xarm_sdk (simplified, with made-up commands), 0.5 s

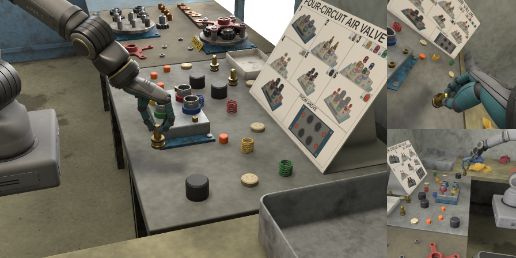R 393 -229 114, 0 0 -100, 91 -41 0, 8, tips 13 29 104, 20 50 106, 5 49 105. Base. Camera 260 -1034 562, 22 84 -49, 96 -27 -2
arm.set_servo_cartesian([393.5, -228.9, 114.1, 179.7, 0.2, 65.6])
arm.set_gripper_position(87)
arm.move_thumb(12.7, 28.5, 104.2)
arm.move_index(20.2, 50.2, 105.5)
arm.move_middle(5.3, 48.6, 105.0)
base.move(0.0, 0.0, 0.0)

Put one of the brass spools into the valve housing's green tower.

arm.set_servo_cartesian([428.8, -98.1, 133.3, 179.9, 0.0, 87.0])
arm.set_gripper_position(0)
arm.move_thumb(14.6, 41.9, 99.4)
arm.move_index(18.6, 42.2, 102.7)
arm.move_middle(5.2, 43.3, 102.7)
